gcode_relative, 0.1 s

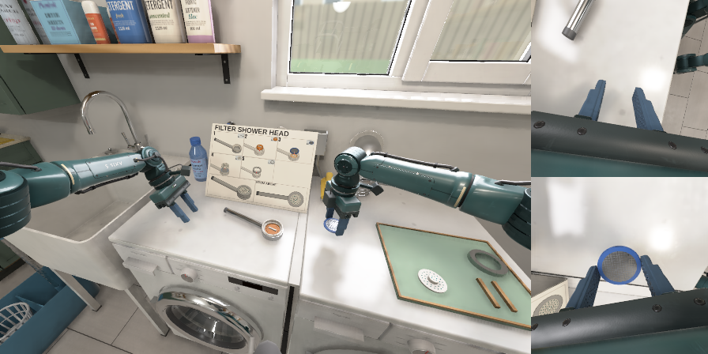R 528 -204 78, -1 0 -100, -99 -15 1, 59. L 575 253 67, -11 -43 -89, -97 23 1, 40. Base. Camera 118 1 511, 84 1 -55, 1 -100 0

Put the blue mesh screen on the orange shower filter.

T1 G91 G1 X3.5 Y23.7 Z0.9 A0.0 B0.0 C0.0 S54.4
